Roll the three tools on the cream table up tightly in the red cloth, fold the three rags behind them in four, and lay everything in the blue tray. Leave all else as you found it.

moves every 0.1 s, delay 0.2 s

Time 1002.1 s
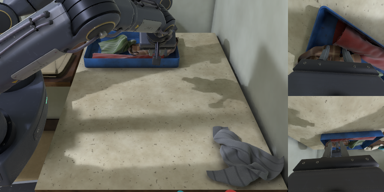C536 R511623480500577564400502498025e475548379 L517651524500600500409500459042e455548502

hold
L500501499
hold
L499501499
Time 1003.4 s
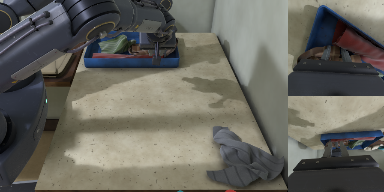C536 R511623480500577564400502498025e475548379 L517652524500600499409500459031e455549503

hold
hold
L499502500
hold
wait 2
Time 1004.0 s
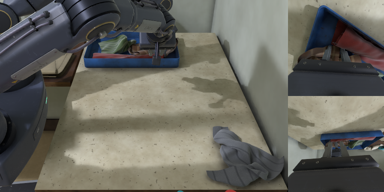C536 R511623479500577564400502498025e475548379 L517652524500600499409499459030e456549503

L499502499500500499493
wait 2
L499501499501500500504
L499501499501500500504
L499502500501500500504
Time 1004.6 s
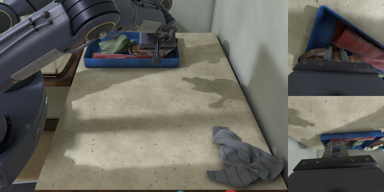C536 R511623480500577564400502498025e475548379 L517652524500600499409500459023e455549503

hold
L499501499500500500504
L499502499500500500504
L499502500500500500504
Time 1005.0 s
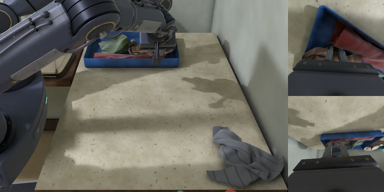C536 R511623479500577564400502498025e475548379 L517652524500600499409500459016e455549503

L499501500500500500504
L499501500500500500504
L499502499501500500504
L499502499501500500504
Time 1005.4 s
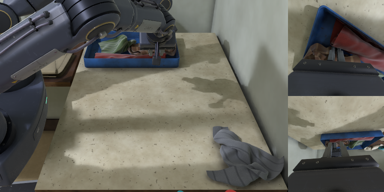C536 R511623479500577564400502498025e475548379 L517652524500600499409500459006e455549503

L499502499500500500504
L499502500500500500500
hold
hold
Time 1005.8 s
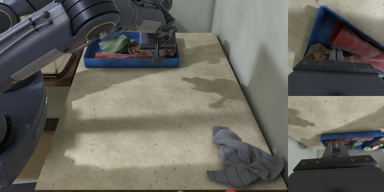C536 R511623479500577564400502498025e475548379 L517652524500600499409500459002e455549503

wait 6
L499501499
hold
hold
L499499501
L498496503
L498490506501501500500
L498484508
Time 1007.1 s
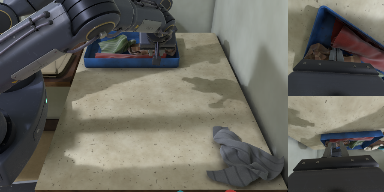C536 R511623480500577564400502498025e475548379 L517652525500600499409500459002e455549503

L499480509501502500500
L498479511500503501500
L498478511500504500500
L498478512500504500500
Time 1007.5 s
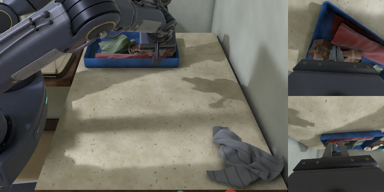C536 R511623480500577564400502498025e475548379 L517645529500600500408500462002e453547504

L498478511500506500500
L498479513499507500500
L497480514498509499500
L496481516497511499500
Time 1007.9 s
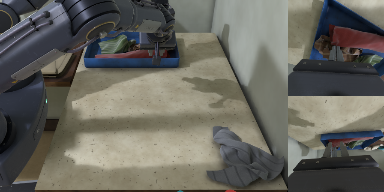C536 R511623480500577564400502498025e475548379 L516636534500600500405499469002e451545506

L496481516496512499500
L496484515496513500500
L496485515496513500500
L497487513497511500500
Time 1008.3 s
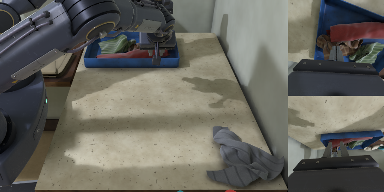C536 R511623480500577564400502498025e475548379 L515629541500600494401499485002e448546510

L497490510498507500500
L498494505498505500500
hold
L499498499
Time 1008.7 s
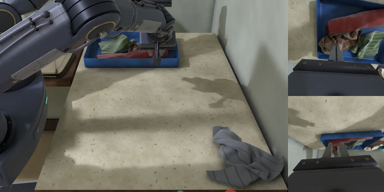C536 R511623480500577564400502498025e475548379 L514625546499600490400499497002e448549513

hold
hold
hold
L500499502501500499500
L500498504502501498500
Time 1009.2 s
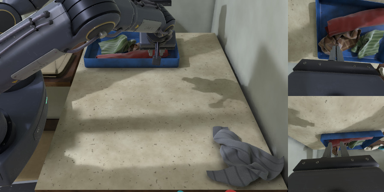C536 R511623480500577564400502498025e475548379 L514625546499600490400499498002e448549513

L501497509504502497500
L503495514505503497500
L504494518506504496500
L505494520507504495500
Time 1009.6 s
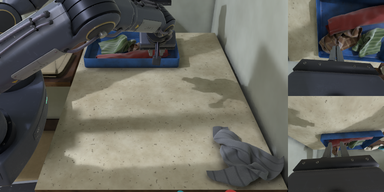C536 R511623480500577564400502498025e475548379 L515625549502600494400502500002e447549513

L505495521508504494500
L507496522509504494500
L509499521509504493500
L511501520509504492500
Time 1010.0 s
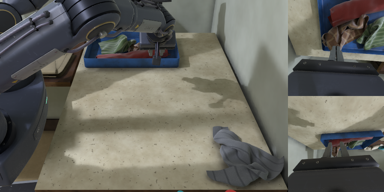C536 R511623480500577564400502498025e475548379 L517623557509600503401509506002e447549514

L512503521510505491500
L512503521510505491500
L512505520511504492500
L513506519511504492500
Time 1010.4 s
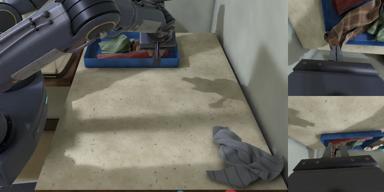C536 R511623480500577564400502498025e475548379 L522624566520597515403518514002e446550516

L513508517510504491500
L512508516510504491500
L512509514510504491500
L511510512510504492500
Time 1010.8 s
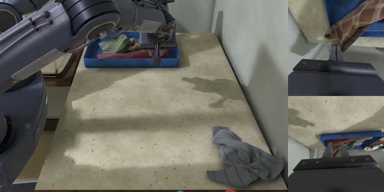C536 R511623480500577564400502498025e475548379 L529628575534590528407528524002e446551517

L509509511509504493500
L508508509508503494500
L506505506506502495500
L504503503504501497500
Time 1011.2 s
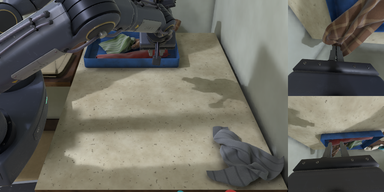C536 R511623480500577564400502498025e475548379 L533632580543582536411533532002e447554518

L501500501502501498500
hold
hold
hold
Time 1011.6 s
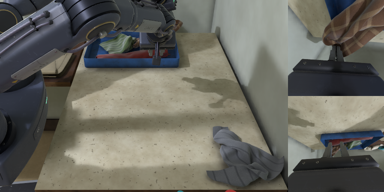C536 R511623480500577564400502498025e475548379 L534633581547579539413535535002e447554518

R499499498501500500500 L498496497499500501500
R499498497 L497492494498500502500
R498495495502500500500 L494485490496500504500
R497493494503500500500 L492480486495500507500
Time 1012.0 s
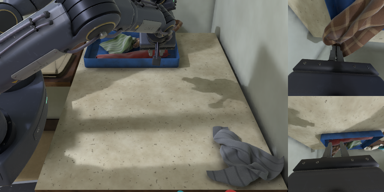C536 R511623479500576565400502498025e475548378 L534632581546580538413534535002e447553518

R498492492504500500500 L489475483494500508500
R498492491505500500500 L488472480492500509500
R497491491505500500500 L487471478492500509500
R497491492505500500500 L487473477492500510500
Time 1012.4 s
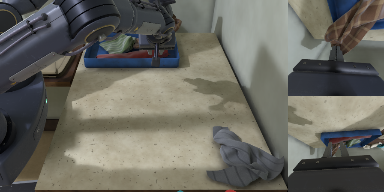C536 R511621477500573569400502498025e475547373 L530623574537587531409528532002e445548515

R497491495505500500500 L487474476492500509500
R498491497505501500500 L487475474492500508500
R498492498505500500500 L487476473493500508500
R497491498506500500500 L487477471493501508500
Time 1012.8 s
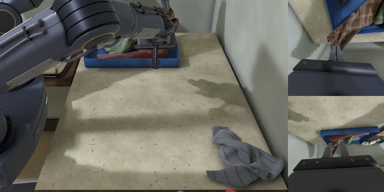C536 R510617475501568573400502499025e476547367 L525613565526594521406520529002e443543513

R498492498506500500500 L487478472493501507500
R497491499506500500500 L486478472493500507500
R498492500506500500500 L486478471493500507500
R498491500506500500500 L488480470494500507500
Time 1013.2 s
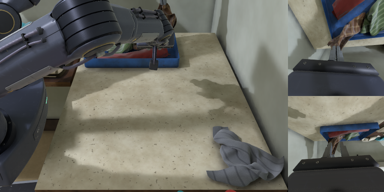C536 R509614474501562579400502499025e477549362 L520604554516598511405513528002e442538509

R498491501506500500500 L489483470495500506500
R499490502506500500500 L490484468496500506500
R499490503507500500500 L490485467497500505500
R499489502507500500500 L491486467497500505500e496491492
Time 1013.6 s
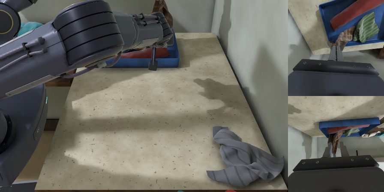C536 R509610476501554584400502499025e478552359 L515596540507600503404506528002e440533505

R499490502506500499500 L492488470498500505500e497494494
R499491502505500499500 L493490475498500504500e498495494
R499494502504500500500 L494492481
R499495500503500500500 L496494488499500502500
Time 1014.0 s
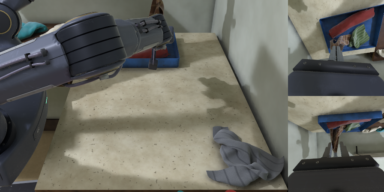C536 R509607477501548588400503500025e479555356 L513592530501600501404501527002e438529502

R499497500502500500500 L498497494
hold
hold
hold
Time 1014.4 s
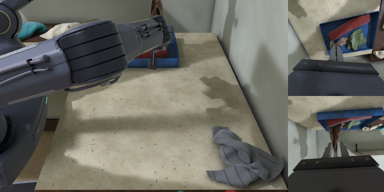C536 R509606477501545589400502500025e480557355 L512591527499600500404499527002e438528501

hold
hold
hold
hold
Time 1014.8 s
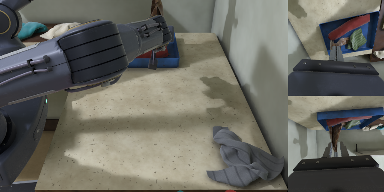C536 R509606477501545589400503500025e480557355 L512591527499600500404500527002e438528501

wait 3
R499499502500500500528
R500497506
R500495513501500500500
R501492519502500501500
R501491525502500501500
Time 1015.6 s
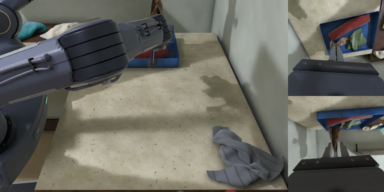C536 R509605480501545589400503500038e480557357 L512591527499600500404500527002e438528501

R502490528502500500500
R502489530502500500500
R503489530503501500500
R503489529503501501500
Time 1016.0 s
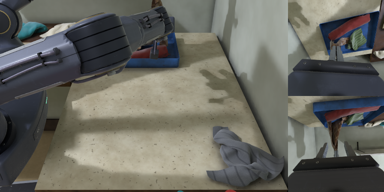C536 R510601491500542591400502499053e481558367 L512591527499600500404500527002e438528501

R502489529
R502489529502500500500
R502489529503500500500
R503491528503501501500
